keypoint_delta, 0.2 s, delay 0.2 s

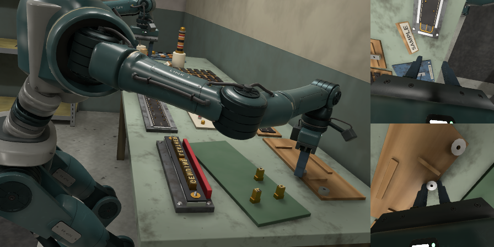R 359 380 751, 0 100 0, -47 0 -88, 25. L -144 265 1349, 0 100 0, -98 -1 -21, 50. Base. Camera 1201, 5 36 93, 99 -14 0

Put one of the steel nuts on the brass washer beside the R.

R499494499495499491504499509 L500500500 B500500500
